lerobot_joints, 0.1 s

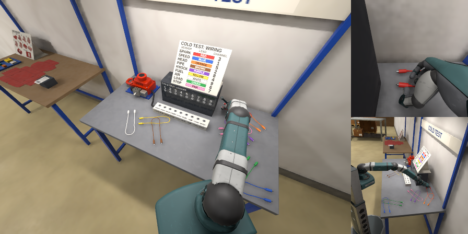R joints 38 82 47 5 45, 710 -460 28, 47 17 -86, 31 -95 -2, 17, tips 17 25 106, 17 69 108, 6 43 74. Torso joints 747. Base. Head -15 49. Camera 16 153 856, 64 -17 -75, -26 -97 0
{"j1.pos": 37.8, "j2.pos": 82.2, "j3.pos": 47.1, "j4.pos": 5.3, "j5.pos": 45.0, "grip.pos": 17, "thumb_x.pos": 17.3, "thumb_y.pos": 24.6, "thumb_z.pos": 106.3, "index_x.pos": 17.3, "index_y.pos": 69.4, "index_z.pos": 107.8, "middle_x.pos": 6.0, "middle_y.pos": 43.3, "middle_z.pos": 74.3, "t1.pos": 746.8, "forward.pos": 0.0, "left.pos": 0.0, "turn_left.pos": 0.0, "pan.pos": -14.8, "tilt.pos": 48.9}

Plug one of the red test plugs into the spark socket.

{"j1.pos": 37.7, "j2.pos": 83.8, "j3.pos": 44.7, "j4.pos": 6.1, "j5.pos": 45.1, "grip.pos": 17, "thumb_x.pos": 17.2, "thumb_y.pos": 24.5, "thumb_z.pos": 106.3, "index_x.pos": 17.3, "index_y.pos": 69.4, "index_z.pos": 107.7, "middle_x.pos": 5.9, "middle_y.pos": 43.3, "middle_z.pos": 73.8, "t1.pos": 746.7, "forward.pos": 0.0, "left.pos": 0.0, "turn_left.pos": 0.0, "pan.pos": -14.9, "tilt.pos": 49.0}
